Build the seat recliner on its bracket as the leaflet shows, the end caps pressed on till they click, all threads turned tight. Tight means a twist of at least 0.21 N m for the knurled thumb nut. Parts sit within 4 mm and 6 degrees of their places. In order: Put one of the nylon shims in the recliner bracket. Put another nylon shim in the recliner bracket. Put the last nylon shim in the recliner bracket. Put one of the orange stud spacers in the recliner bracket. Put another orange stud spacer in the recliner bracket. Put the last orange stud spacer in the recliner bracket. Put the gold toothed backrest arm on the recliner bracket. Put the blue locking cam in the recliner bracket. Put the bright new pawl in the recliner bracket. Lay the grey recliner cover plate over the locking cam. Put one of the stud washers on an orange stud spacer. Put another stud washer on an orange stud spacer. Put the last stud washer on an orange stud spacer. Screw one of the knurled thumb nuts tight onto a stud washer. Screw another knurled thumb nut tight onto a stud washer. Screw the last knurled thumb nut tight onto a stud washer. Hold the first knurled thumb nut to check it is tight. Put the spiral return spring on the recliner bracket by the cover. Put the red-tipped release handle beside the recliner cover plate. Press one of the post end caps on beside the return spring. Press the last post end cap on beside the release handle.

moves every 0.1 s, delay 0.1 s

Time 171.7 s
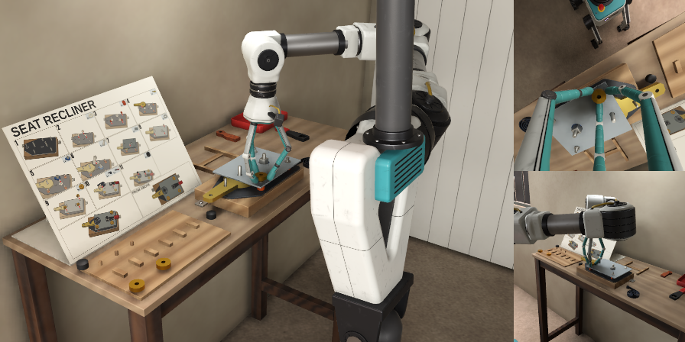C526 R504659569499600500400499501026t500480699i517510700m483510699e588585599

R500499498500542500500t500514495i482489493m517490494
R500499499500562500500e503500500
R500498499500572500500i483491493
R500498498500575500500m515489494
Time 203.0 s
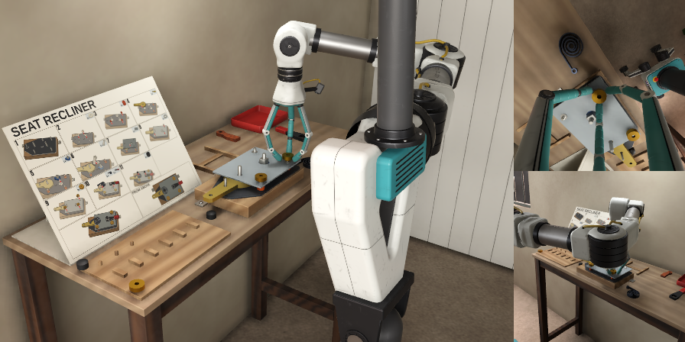C526 R521659598501600500505500400032t500477699i519510698m481511699e608598594

R500499498500424500500
R501499498500424500500
R501499499500424500500
R501498499500424500500
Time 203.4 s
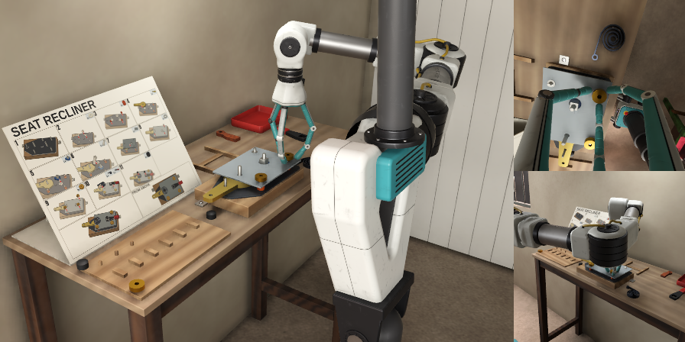C526 R521659598501600501577500437035t500476699i520512699m479512699e609598594

R500498499500424500500
R500499498500424500500t500499500
R500498499500424500500
R501499498500424500500e504498499
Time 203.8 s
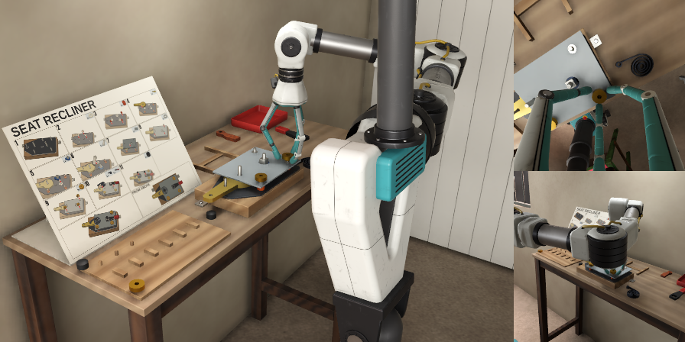C526 R521659598500600501599500515035t500476699i520512699m479512699e609598594

R501499499500424500500
R500499499500424500500
R500498499500424500500
R500499499500424500500
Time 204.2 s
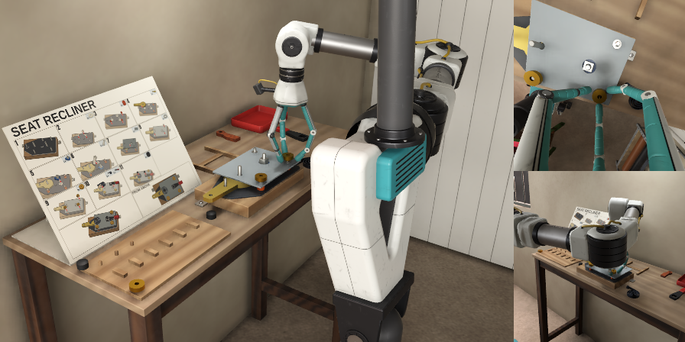C526 R521659598499600500555500583035t500475699i520512699m479512699e610598594

R500499498500424500500
R500498498500424500500
R500498498500424500500
R500499499500424500500t500501500i498499500m502499500
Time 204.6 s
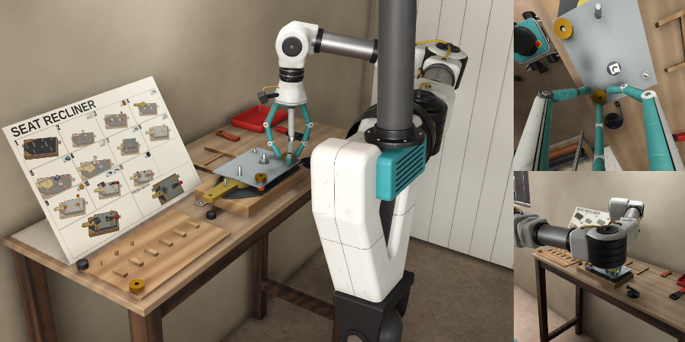C526 R521659598499600500475500597035t500475699i520512699m479512699e609598594

R500499499500424500500t500504500i496498500m504498500e502499500
R500499499500428500500
R500498498500448500500t500504500m503498500
R500498498500475500500t500501500
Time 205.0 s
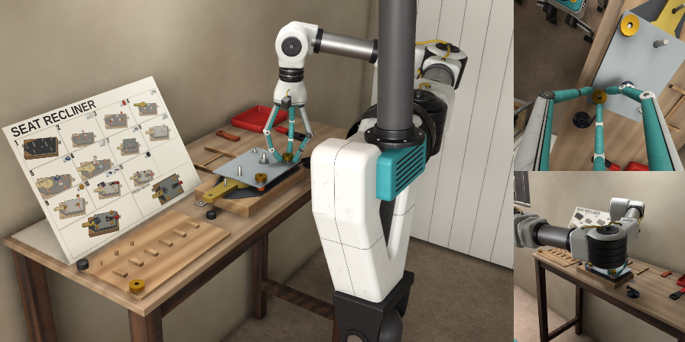C526 R521659598499600499413500549028t500479699i517511699m482510699e609598594

R500498498500512500500t500506498i490494497m510495497
R500499499500543500500t500512496i483489493m518490493
R500499499500563500500t500510497i485492495m515492495
R501499498500572500500t500511497i483493494m516490494
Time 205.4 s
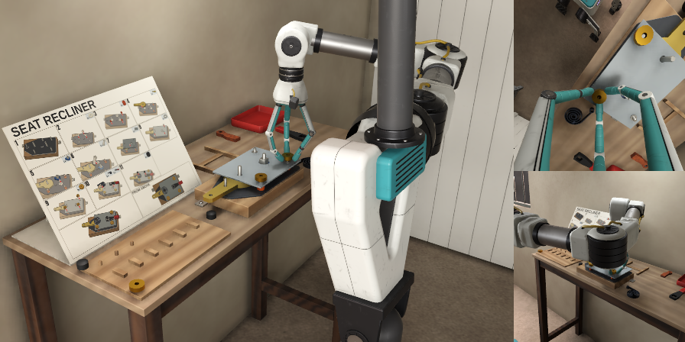C526 R521659598499600499419500559024t500482698i516507699m484509699e609598594

R501498498500574500500m515489494
R501498498500575500500t500510497i482494494e505498499
R501498498500576500500
R501498498500576500500
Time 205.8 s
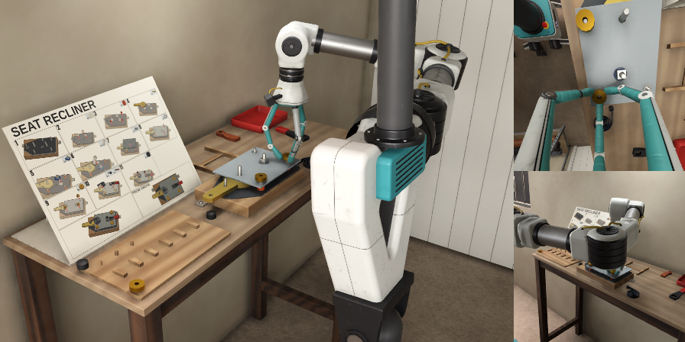C526 R521659598499600500487500599023t500482698i516508699m484509699e610598594

R501499498500576500500t500512496i480492492m518487492
R501499498500576500500t500514495i477491491m521486491
R501498498500576500500t500516495i474490490m523484490
R501498498500576500500
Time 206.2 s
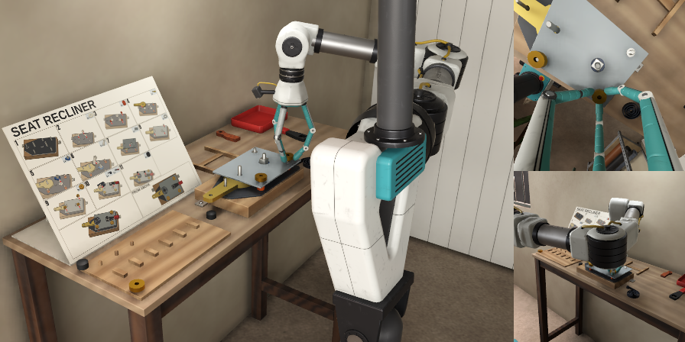C526 R521659598499600500565501576023t500482698i516508699m484509699e610598594

R500498498500576500500e500497501
R500498498501576500500
R500498498501576500500
R500498497500576500500
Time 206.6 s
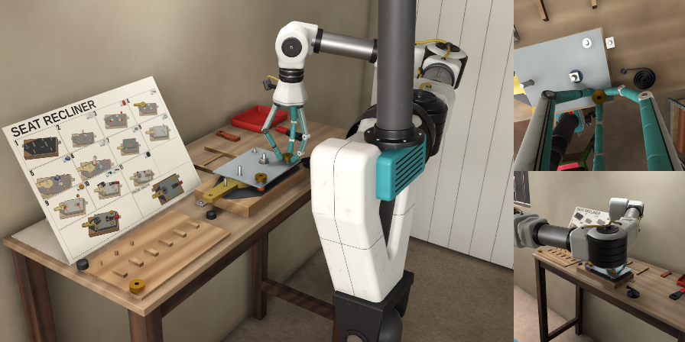C526 R521659598500600501600500503023t500483698i515508698m484509699e609598594

R500499498500576500500
R500499498500576500500
R500498498500576500500
R500498498500577500500i474491490m523484489
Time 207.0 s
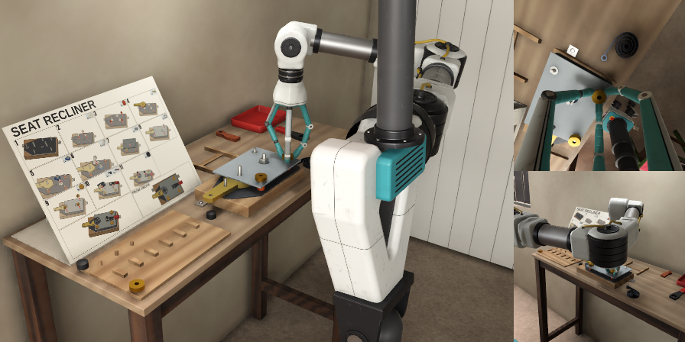C526 R521659598501600501569500428023t500482698i515508698m484509699e609598594

R500498498500577500500
R500498498500576500500e501498500
R499498498500576500500
R499498498500576500500
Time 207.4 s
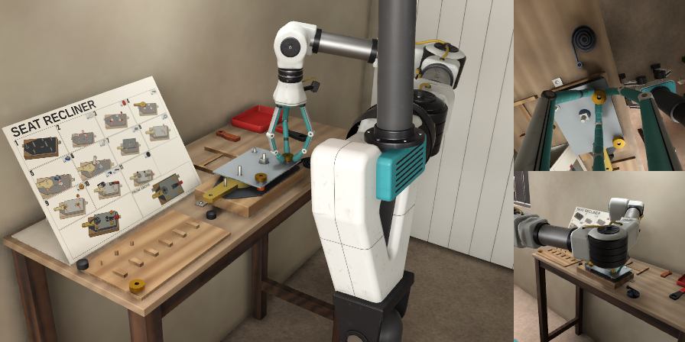C526 R521659598501600500492500400023t500482698i514509698m483508699e609598594

R499498498500576500500
R499499499500576500500i476491490m525486489
R499498499500576500500
R500498499500572500500
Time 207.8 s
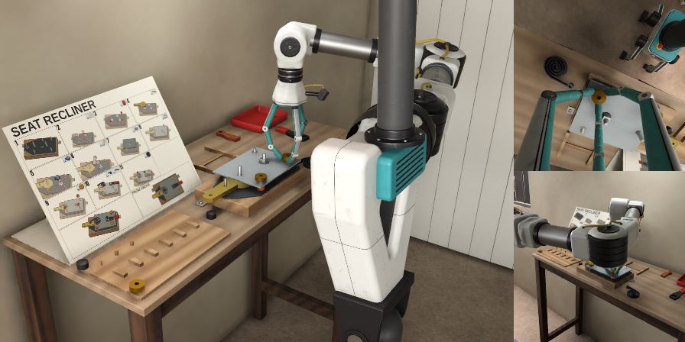C526 R521659598501600499421500439023t500482698i514509698m483508699e609598594

R500498499500553500500
R500498499500531500500
hold
hold
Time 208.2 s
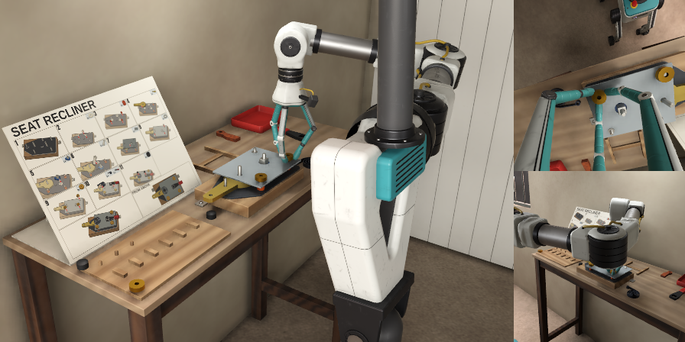C526 R521659598500600499401500489023t500482698i514509698m483508699e609598594

hold
hold
R500498499500499500500t500512496i481493493m519489492
R500498499500494500500t500504499i494498498m507496498
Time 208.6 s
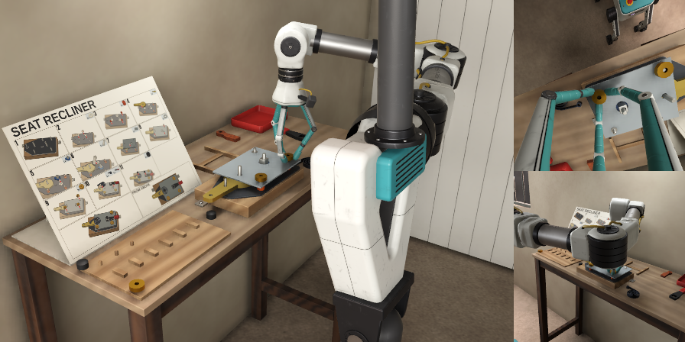C526 R521659598500600499400500491023t500482698i514509698m483508699e609598594

R500498499500475500500t500499500i501500500m499500500
R500499499501453500500t500499500i501501500m499501500e501497500
R500499499501437500500t500498500i501501500m499501500
R500499499500429500500t500498500i502501500m499502500
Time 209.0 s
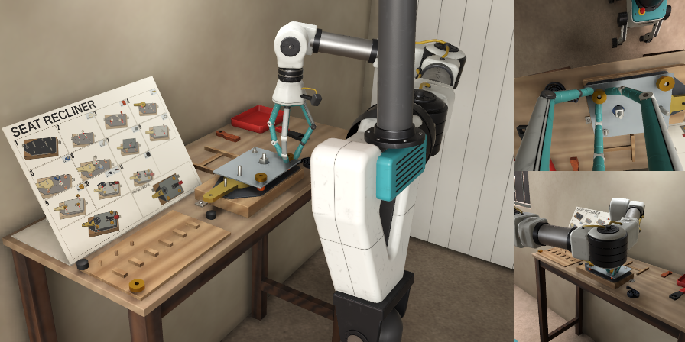C526 R521659598501600499411500453028t500480698i516511699m481509699e609598594

R500499498500426500500
R500499498500424500500t500500499m499501500
R500498498500424500500t500501500
R500498498500424500500t500500501i502500500m499501500
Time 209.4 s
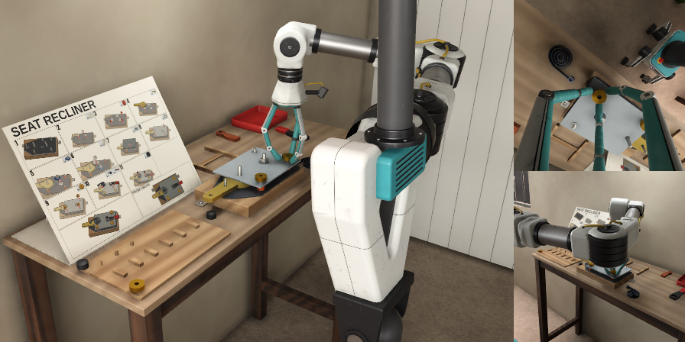C526 R521659598501600500474500404030t500479698i518511699m480511699e608598594

R500499498500424500500t500499501
R500499498501424500500t500498501i502501500m499501500
R501499498501424500500t500498500e504498499
R501498499501424500500t500498500
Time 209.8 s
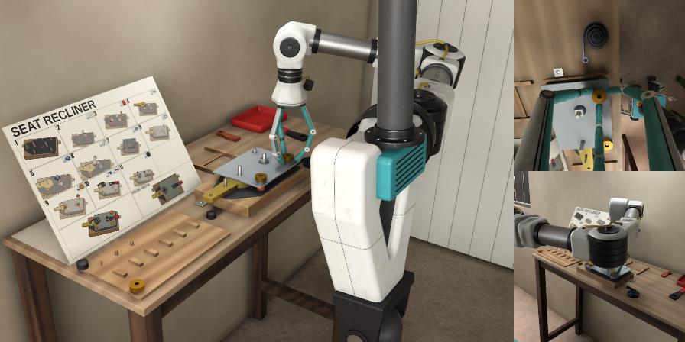C526 R521659598501600501554500416034t500477699i520512699m479512699e608598594

R501498499500424500500t500498500
R500499498500424500500i501500500
R500499498500424500500
R500499498500424500500
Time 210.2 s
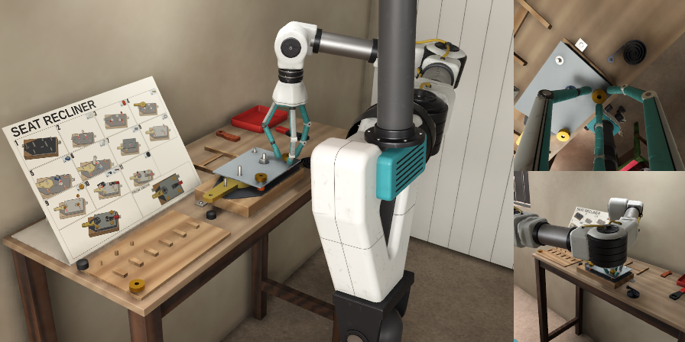C526 R521659598500600501599500483036t500476699i521512699m479512699e609598594

R500498499500424500500
R501499499500424500500
R501499499500424500500
R500498499500424500500e504499499
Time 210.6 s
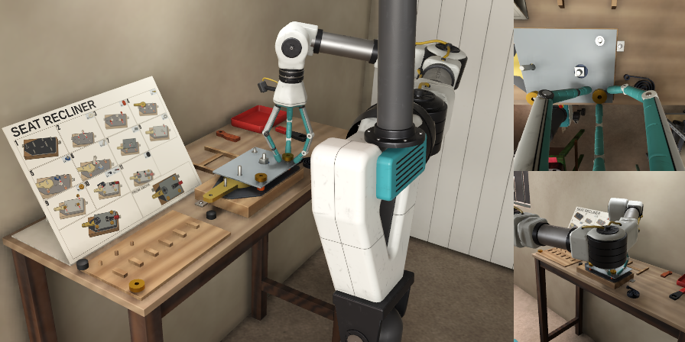C526 R521659598499600501578500562036t500476699i521512699m479512699e610599594

R500498498500424500500
R500498499500424500500
R500499499500424500500
R500499499500424500500
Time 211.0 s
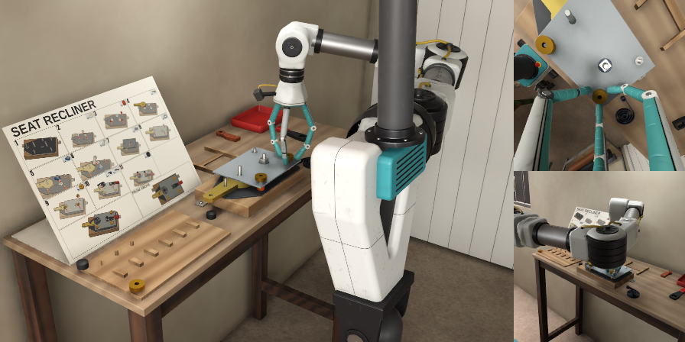C526 R521659598499600500506500600036t500476699i521512699m479512699e610598594

R500499499500424500500
R500499498500424500500t500502500i499499500m502499500e501497501
R500498498500424500500t500504500i497498500m504498500
R500498499500428500500
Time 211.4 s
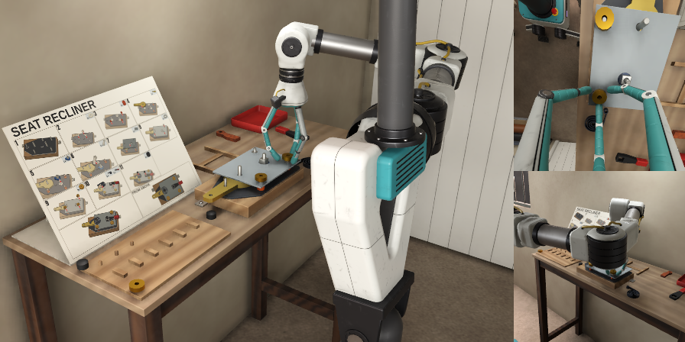C526 R521659598499600499430500572032t500478699i520511699m481511699e609598594

R500498499500448500500t500504500i497498500m503498500
R501499499500475500500t500501500i499499500
R500499498500512500500t500508498i490494497m512494496
R500499498500542500500t500514496i483491494m519490493
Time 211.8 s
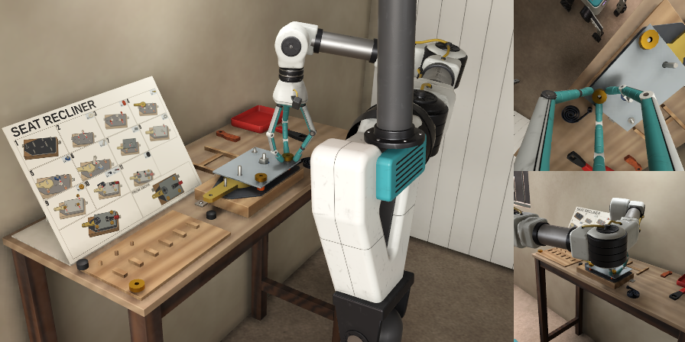C526 R521659598500600499409500540026t500480699i517509699m483509699e609598594

R500499498500563500500t500511496i486493495m515492494
R500498498500572500500t500512496i484493495m516490494
R500498498500575500500i484493494
R500498498500575500500
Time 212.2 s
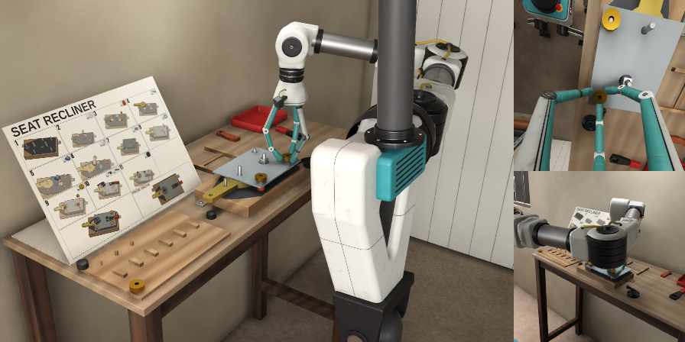C526 R521659598499600499458500591024t500482698i516508698m485509699e610598594

R500498498501576500500
R500498498501576500500m516489494
R500498498500576500500t500512496i483493494m517489493e502496500
R500498499500576500500
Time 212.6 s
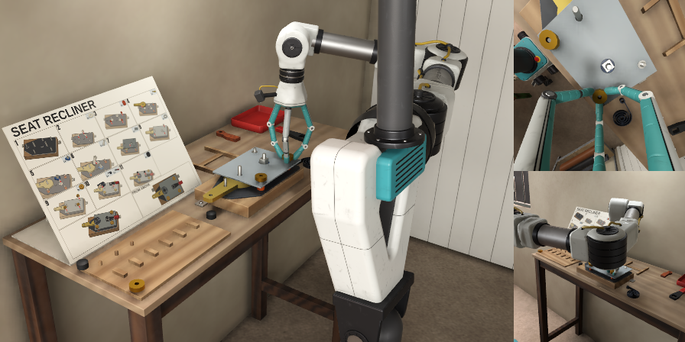C526 R521659598499600500539500592024t500482698i516508698m485509699e610598594

R500498499500576500500m516489494
R500499499500576500500t500511497
R500499499501576500500
R501498498501576500500
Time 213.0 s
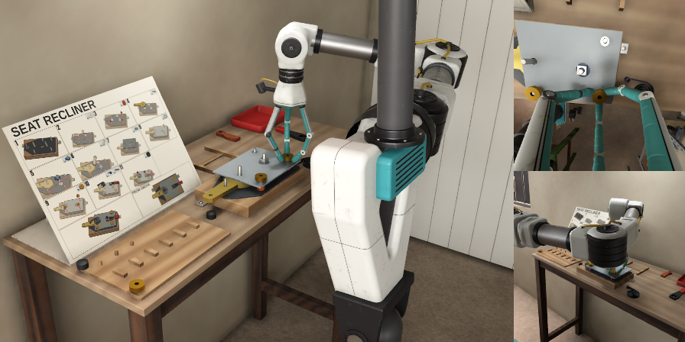C526 R521659598500600501594500533024t500482698i516509698m484508699e609598594

R500498498501576500500t500513496m518490493
R500498498500576500500
R500499499500576500500t500512496i484493494m516491493
R501498499500576500500m516491494
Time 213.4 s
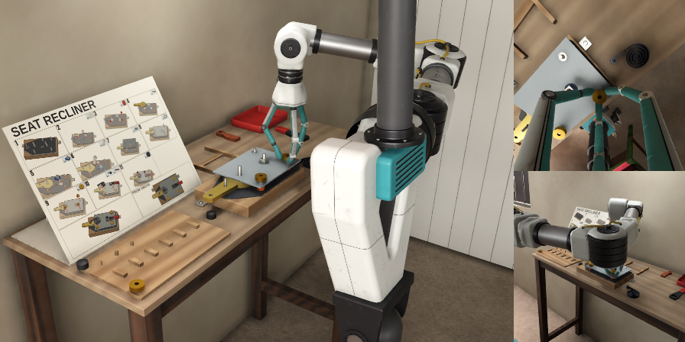C526 R521659598501600501588500452023t500482698i516509698m484508699e609598594

R501498498500576500500i483492494m517490493e502498500
R501498498500576500500i484493495m516491494
R501498498500576500500i483492494m518490493
R501499498500577500500t500515495i480491492m520489492
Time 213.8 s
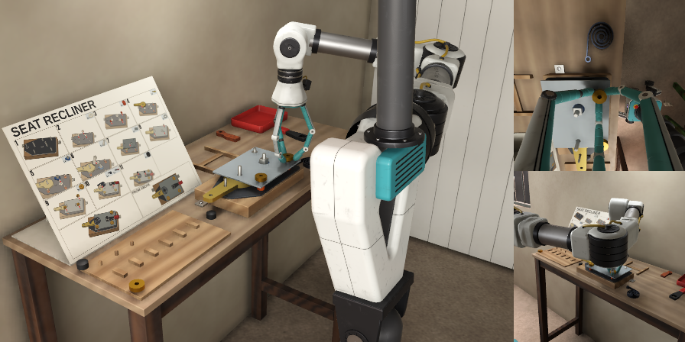C526 R521659598501600500524500403023t500481698i516509698m484508699e609598594

R500498498500577500500t500517494i478489491m523488490
R500498498500576500500t500518494i477489491m524487490
R500498498500576500500
R500498498500576500500
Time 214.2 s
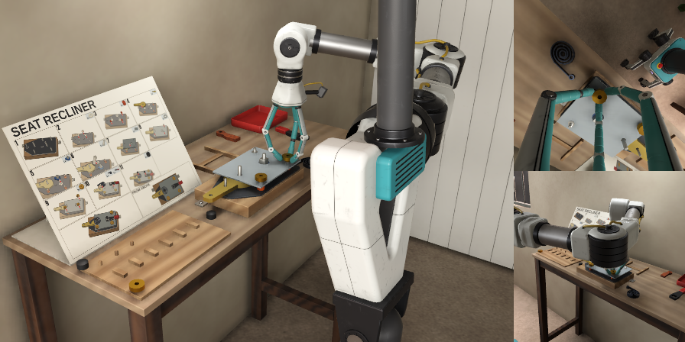C526 R521660598501600499444500417023t500482698i515509698m484507699e609598594

R500498498500576500500e504499499
R500498498500572500500
R500498498500553500500i478487490m525488490
Rt500511497i485491495m517493494
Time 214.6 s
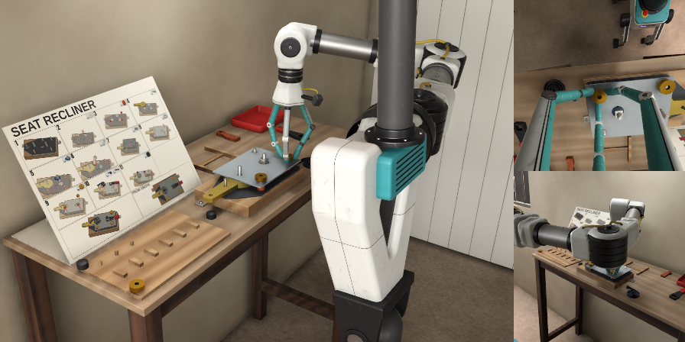C526 R521660598500600499402500480023t500482698i515509698m484507699e609598594

R500498498500513500500t500512496i484491494m519492493
Rt500514496i481490493m521490492
Rt500517495i478489491m523488491
Rt500517494i477488490m524487490
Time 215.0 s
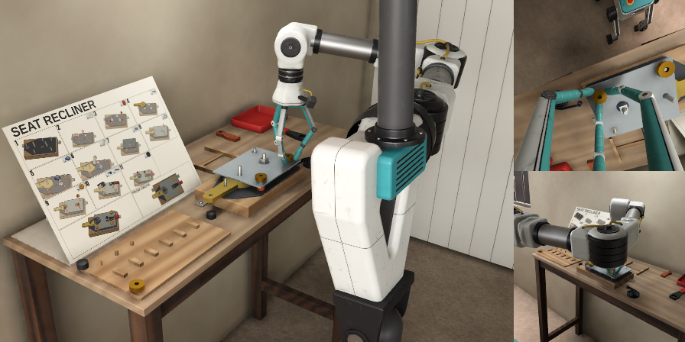C526 R521660598500600499400500491023t500482698i516509698m485508699e609598594

Rt500513496i482491493m519491493
R500498498500499500500t500504499i494496498m507497498
R500498498500494500500t500499500i501500500m500501500
R500498498500475500500t500498500i501500500m499501500
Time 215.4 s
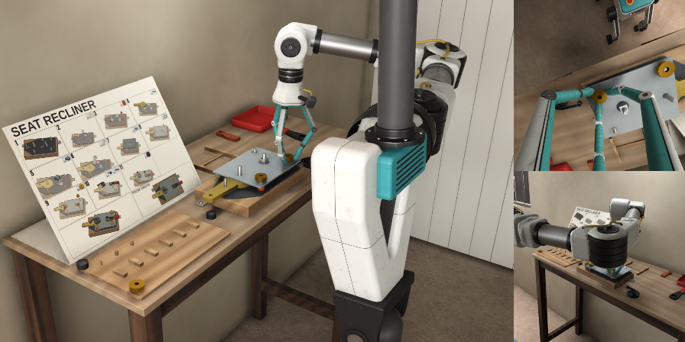C526 R521659598500600499401500490025t500481698i516509698m483508699e609598594

R500499498500453500500t500498500i502501500m499501500
R500499498500436500500t500498500i502501500m499502500
R500499498500428500500
R500499498501426500500t500500499
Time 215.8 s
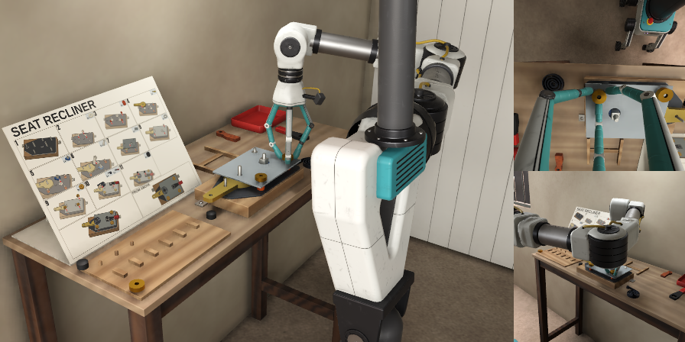C526 R521660598501600499423500437030t500478698i519511699m481510699e609598594

R500498499501425500500t500499500i502501500m498502500e501499500
R500498499501424500500t500499501
R500498499500424500500t500498501
R501499498500424500500i501501501
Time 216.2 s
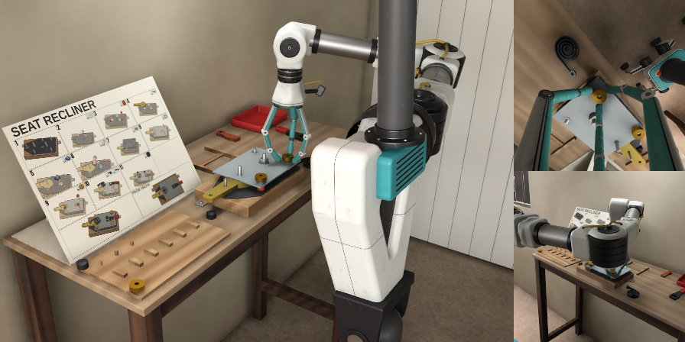C526 R521659598501600500495500400034t500477699i520511699m480512699e608598594

R501499498500424500500t500499500
R501499498500424500500e504498499
R500499498501424500500
R500498498501424500500
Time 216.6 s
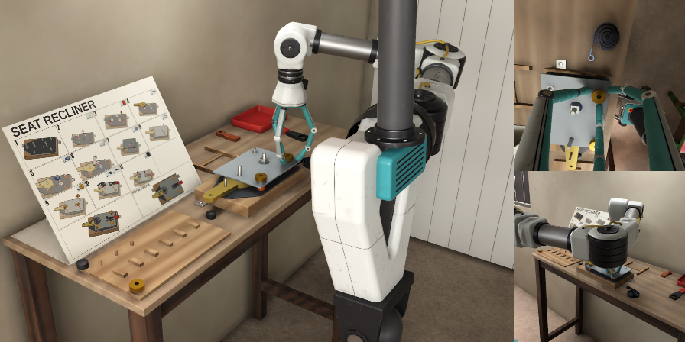C526 R521659598501600501570500429035t500476699i521512700m479512699e609598594

R500499499500424500500
R501499499500424500500
R500499499500424500500
R500498498500424500500
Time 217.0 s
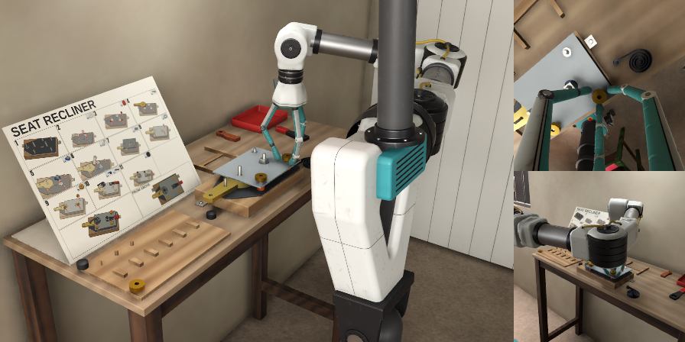C526 R521660598500600501600500505035t500476699i521512700m479512699e609598594

R500498498500424500500
R501498499500424500500
R501498499500424500500
R501499499500424500500e505499499
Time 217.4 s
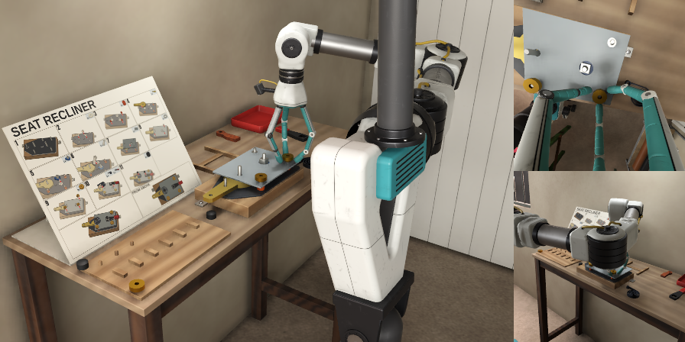C526 R521659598499600501564500577035t500476699i521512700m479512699e610599594

R500499499500424500500
R500499499500424500500
R500499499500424500500
R500499498500424500500
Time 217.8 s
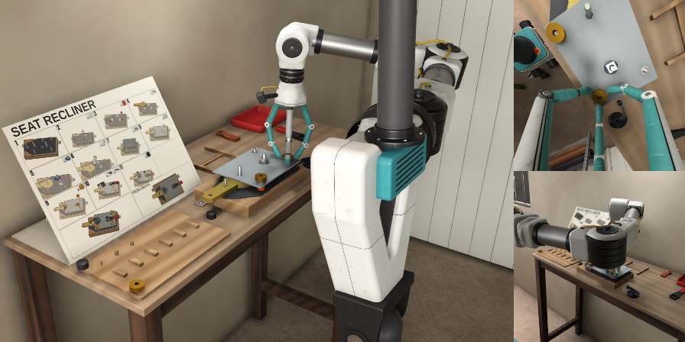C526 R521660598499600500485500599035t500476699i521512700m479512699e610598594

R500498498500424500500t500501500i497498500m502499500
R500498498500424500500t500504500i496497500m504498500e500497501
R500499499500428500500i496497500
R500498499500448500500t500504500i497498500m503498500
